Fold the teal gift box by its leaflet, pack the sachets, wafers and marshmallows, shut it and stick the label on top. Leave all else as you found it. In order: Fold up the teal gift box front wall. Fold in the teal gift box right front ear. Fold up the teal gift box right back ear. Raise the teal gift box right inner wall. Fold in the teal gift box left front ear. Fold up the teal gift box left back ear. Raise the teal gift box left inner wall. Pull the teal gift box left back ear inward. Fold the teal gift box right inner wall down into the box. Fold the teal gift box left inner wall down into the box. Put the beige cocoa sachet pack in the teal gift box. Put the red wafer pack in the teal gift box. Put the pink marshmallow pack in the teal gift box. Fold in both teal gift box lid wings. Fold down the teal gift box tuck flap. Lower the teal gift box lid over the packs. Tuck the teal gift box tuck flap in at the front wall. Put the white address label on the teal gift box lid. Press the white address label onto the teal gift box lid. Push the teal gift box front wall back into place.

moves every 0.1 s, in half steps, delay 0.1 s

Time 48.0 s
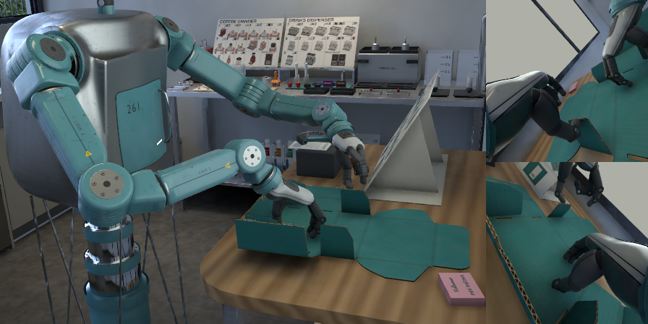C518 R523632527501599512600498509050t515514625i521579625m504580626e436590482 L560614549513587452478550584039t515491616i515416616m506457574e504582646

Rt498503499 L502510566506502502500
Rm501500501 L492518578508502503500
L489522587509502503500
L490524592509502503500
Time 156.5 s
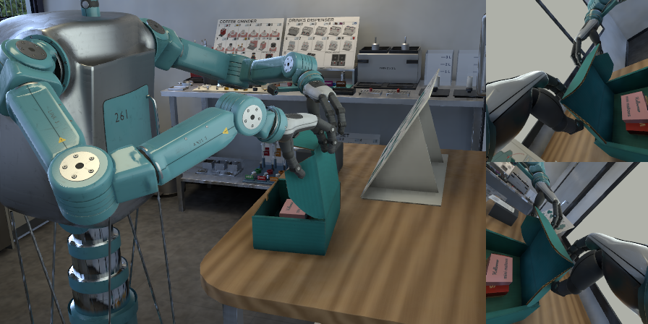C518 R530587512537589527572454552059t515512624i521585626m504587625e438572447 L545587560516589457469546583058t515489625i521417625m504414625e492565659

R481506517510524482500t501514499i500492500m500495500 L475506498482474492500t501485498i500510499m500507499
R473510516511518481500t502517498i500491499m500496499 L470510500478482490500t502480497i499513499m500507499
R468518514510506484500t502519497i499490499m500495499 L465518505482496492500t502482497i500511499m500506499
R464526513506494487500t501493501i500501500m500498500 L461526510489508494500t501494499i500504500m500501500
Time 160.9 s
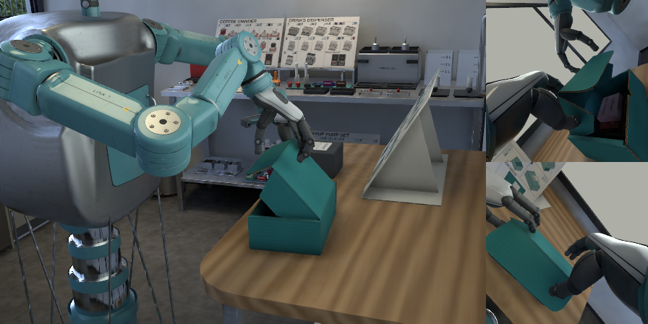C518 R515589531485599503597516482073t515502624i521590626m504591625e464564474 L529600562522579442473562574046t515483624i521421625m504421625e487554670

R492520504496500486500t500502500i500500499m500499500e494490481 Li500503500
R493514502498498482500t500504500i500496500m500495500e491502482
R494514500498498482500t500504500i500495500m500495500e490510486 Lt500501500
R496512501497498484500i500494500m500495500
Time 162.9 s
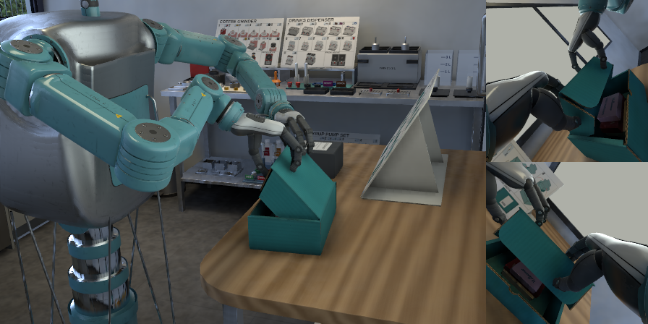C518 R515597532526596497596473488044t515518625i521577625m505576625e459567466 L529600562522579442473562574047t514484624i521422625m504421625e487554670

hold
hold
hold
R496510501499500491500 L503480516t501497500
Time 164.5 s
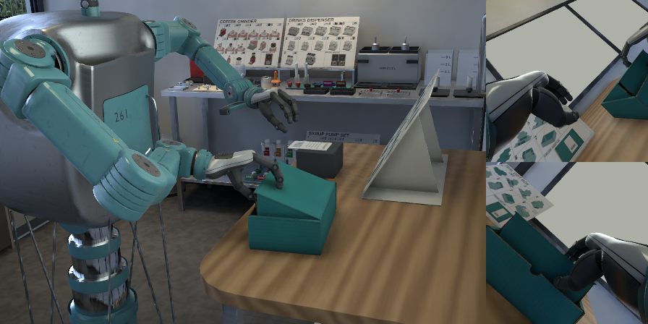C518 R508611533564576493576435491042t515520624i521577625m505576625e451580466 L525592607550567445459575553028t516473624i521432625m504430625e452541690

R499502497501492528500t500499500i500499500m500501500e507480481 L481524580489470490500e484478503
R498500495503490535500t500496500i500502500m500503500 L484526583489470490500e500478500
R499498496503490535500t499494500i500503499m500503499 L487524587489468488500e509486499
R499500497503494535500 L490524590489470488500e518492498
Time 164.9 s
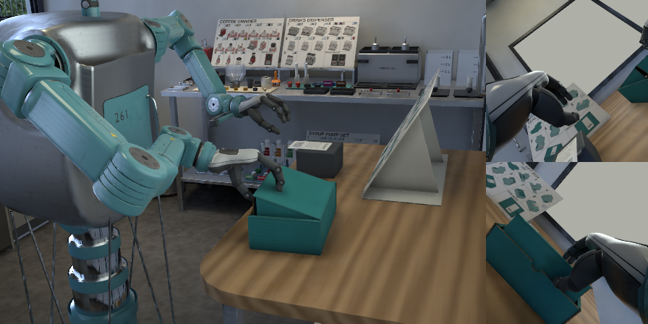C518 R507611533549587497587451495046t516518624i521579625m505579625e452576463 L521597626567557453455582536030t515475625i521431626m504430626e447536691

R498504499500496536500t500499500i500501500m500501500 L496522592489470490500e525498496
R499508502500498536500t500501500 L498520584491474490500e527504495
R499512502502500537500m500499500 L501518570492480493500e523510495
R499518502502500532500i500499500m500498500 L503512541495488496500e516510495
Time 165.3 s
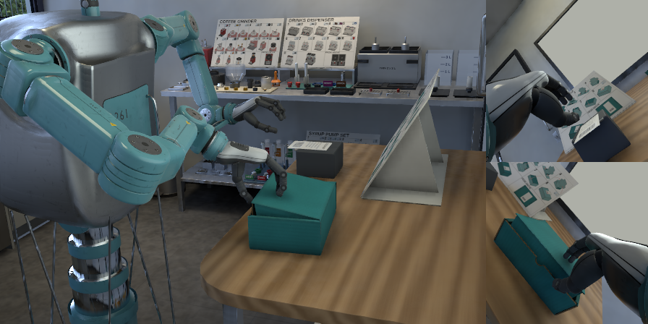C518 R506612533525597499597475497050t515516624i521581625m504581625e454571462 L520601645580549465456587521030t515476625i521431626m504430626e452536690

R499524502500500525500i500498500 L502504513
R499520502501500515500m500497500
Rm500497500
R498504499m501497500
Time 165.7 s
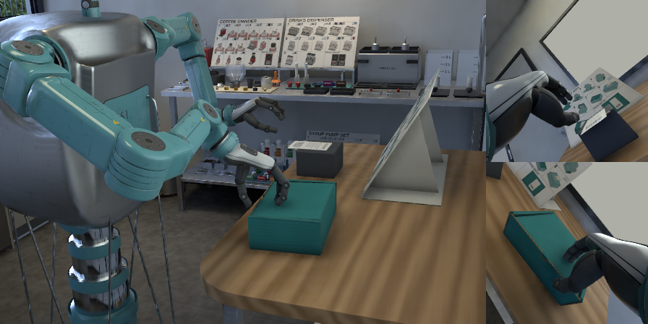C518 R506616533510600500600490497049t515516624i521579625m504581625e456570463 L521602649582547467456588518030t515476625i521431626m504430626e453536690

hold
Rm501496500
L500500500
R498498499499500502500t500503500i500496500m499496500 L503508499
R501474498t500509500i500491500m499491500 L510528497
R510450491499504502500t500510500i500489500m499489500 L515550494
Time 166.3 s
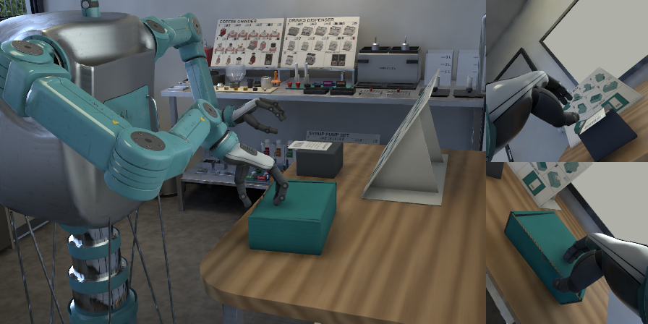C518 R505615533509600500600491497044t515517624i521577625m505577625e456570463 L521603649582547467456588518030t515476625i521431626m504430626e454537690

R531442473501512503500t500503500i500498500m500499500 L520560492500498500500
R550446454501518503500t500497500i499500500m500500501e508460488 L523556489
R563450439501524504500t500501500i500497500m500497500 L528540486
R567454434500526506500m500495500 L532522488t500496500i500504500m500504500
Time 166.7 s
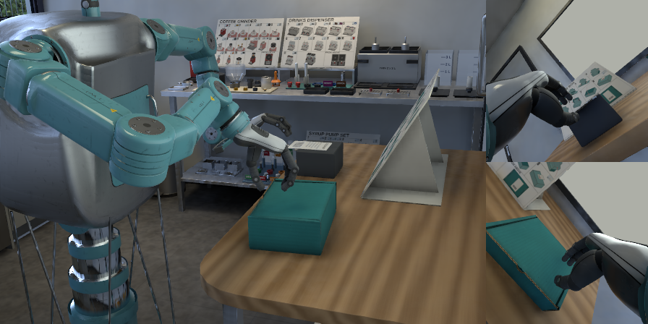C518 R513603526507600500599493487035t515522624i521571625m504572625e458563461 L526615647582547467456588517030t515476625i521431626m504430626e464547686

R561462441501524504500 L534510488t501494499i500504499m500502499
R548470453501518503500t500499500i500499500m500499500 L529504489t500498500i500502500
R526484475499510502500t500503500i500497500m500499500 L517500493t500499500i500501500m500502500
Rt500502500i499500500 L505498498
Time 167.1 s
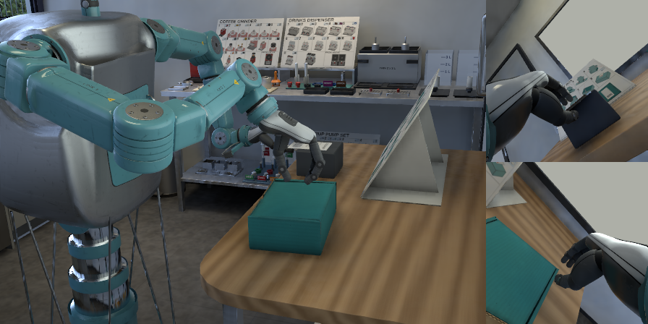C518 R524596515503600500596497472028t515524624i521567625m504567625e459558460 L532617644582547467456588517023t515472624i521434625m504433625e469550683

Rt500502500i500498500
R500500500i500502500m500501500 Lt500496500i500505500m500503500
Rt500501500i500501500m500501500 Lt500495500i500506500m500505500
Lt500495500i500506500m500505500
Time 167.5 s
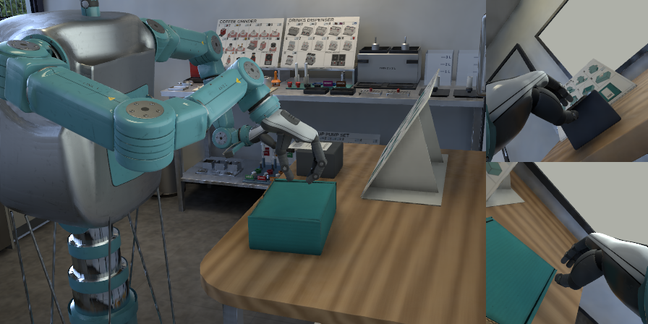C518 R525596514503600499596497471025t515526624i521566625m504567625e460557460 L532617644582547468456588517019t515470625i521437626m504436626e469550683

Lt500495500i500506500m500505500
Rm500499500 Lt500495500i500506500m500506500
Lt500495500i500507500m500506500
Lt500495500i500507500m500506500
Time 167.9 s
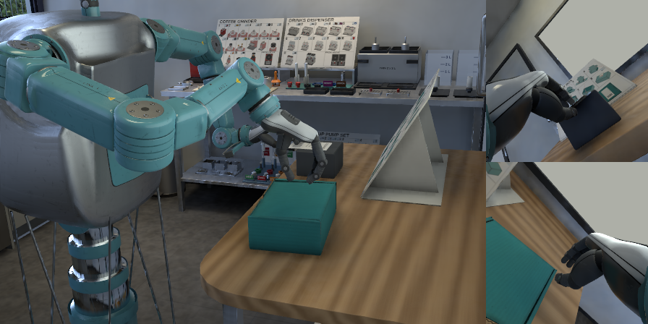C518 R525596514503600499596497471025t515527624i521567625m504567625e460557460 L532617644582547468456588517006t515464625i521444626m504443626e469550683

Lt500495500i500502499m500506500
L500496500i500501499m500501500
L496482501t500495498i500506498m500502498
L492464504t501491496i499508497m500502497
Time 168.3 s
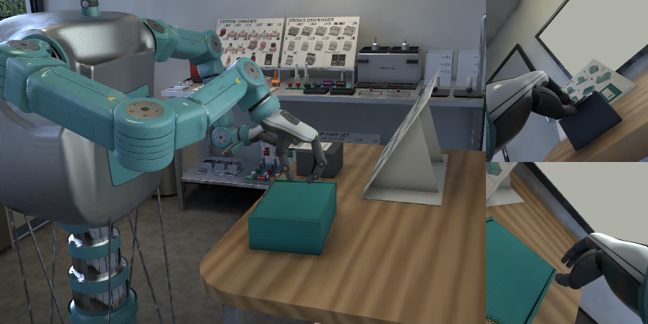C518 R525596514503600499596497471025t515527624i521567625m504566625e460557460 L532616644582547468456588517000t515462625i521447626m504446626e468550684

L488454504t501491496m500502498
L485450506t501490497m500502500
L483444507i500502499
L480438508m500503499
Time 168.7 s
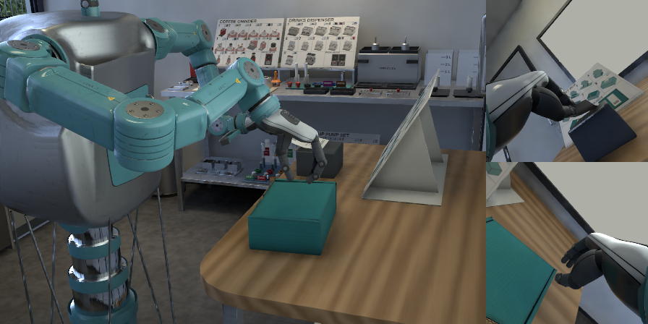C518 R525596514503600499596497471025t515527624i521567625m504566625e460557460 L529606645582547468456588517000t514462624i520452625m504447625e461543687

L480436510
L480444508
L490470505
L497492501
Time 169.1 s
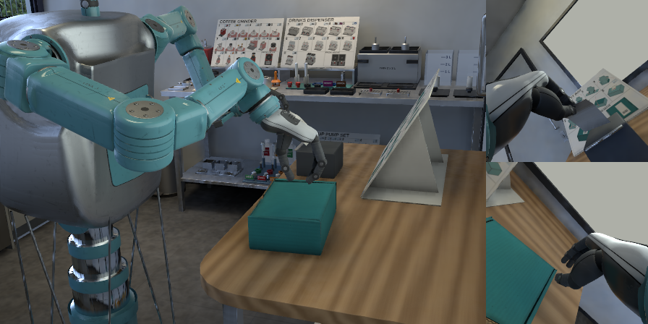C518 R525596514503600499596497472025t515527624i521567625m504566625e460557460 L525594647582547468456588517000t514462625i521452625m504448625e450533691

hold
L500500500
L504498489499502502500
L513494456504510508500
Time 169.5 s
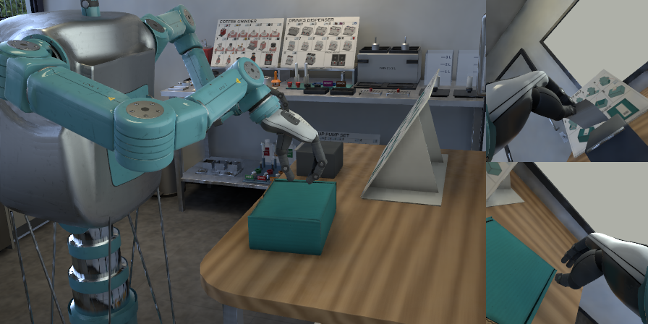C518 R525596514503600499596497471025t515527624i521567625m504566625e460557460 L525593647582547467456588517000t514462625i521452625m504448625e449532691

L522490425509516516500
R501500498 L528486406511520518500
L529484398511520518500
L524486394509518518500
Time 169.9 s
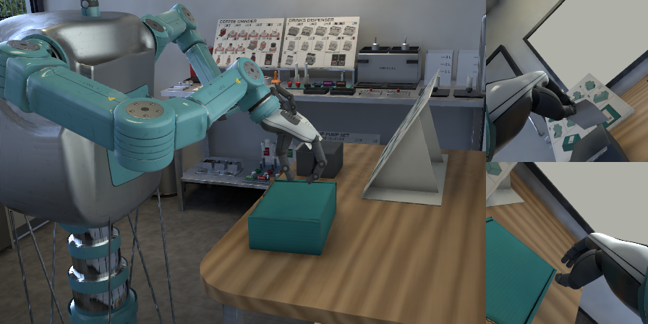C518 R525596514503600499596497471025t515527624i521567625m504566625e460557460 L530592630572558462449582528000t514462625i521452625m504448625e450531691

L516490393508514513500t502490497i500501500m500504499
L506494392504508506500
L497496391
L489500390499498497500
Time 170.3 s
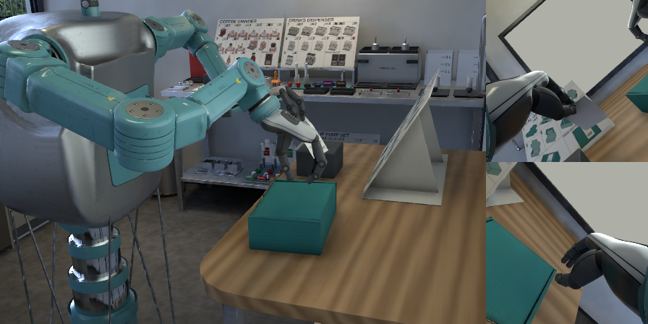C518 R525596514503600499596497471025t515527624i521567625m504566625e460557460 L532590607564565459446576536000t515461625i521450626m504449625e458537689

L483504390496494492500i500505498m500502498
L478506393496488488500e596578438
L475510394494486485500
L473508393493486485500
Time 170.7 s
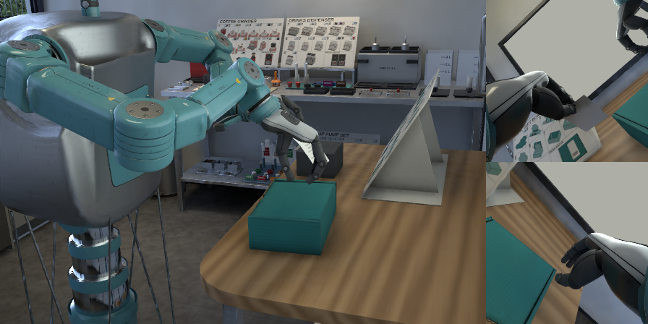C518 R525596514503600499596497471025t515527624i521567625m504566625e460557460 L529591583570560461449580531000t515460624i522449626m504449624e476551679

L473510393493486485500
L473508393493486485500
L472508391493486485500e536588364
L472508391492486487500e521578361
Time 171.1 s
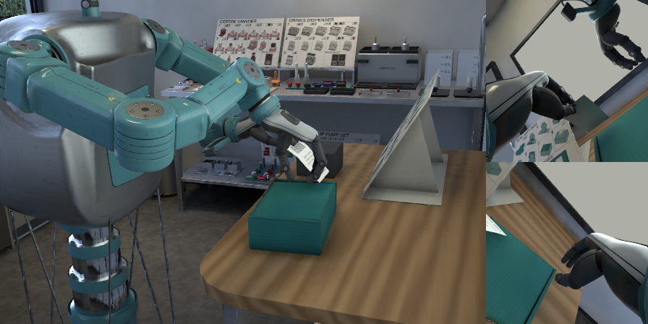C518 R525596514503600499596497471025t515527624i521567625m504566625e460557460 L523592561580549466455587521000t515460624i522449626m504448624e491572655

L473510395492486487500e502568365
L476516405494488487500e487556379
L478524423495492490500e470550409
L483538458496496494500e463544455
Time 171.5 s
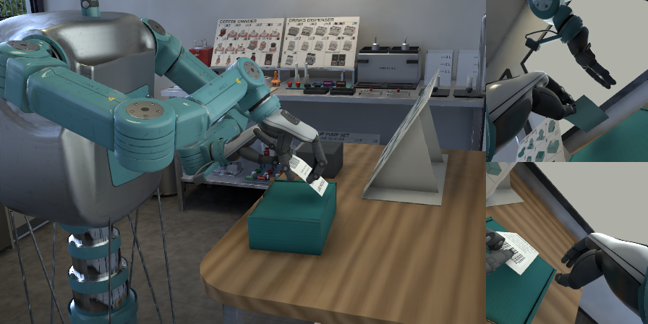C518 R525596514503600499596497471025t515527624i521567625m504566625e460557460 L518595539588539472463592512000t515460624i522449626m504448624e492587627

L487548489
L484550505
L480546508
L479542505
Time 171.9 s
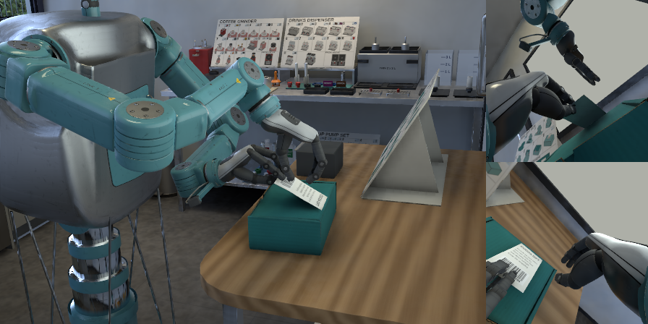C518 R525596514503600499596497472025t515527624i521567625m504566625e460557460 L515605537589538473464593510000t515460624i522449626m504448624e485595621

L482536504
L490520503
hold
hold
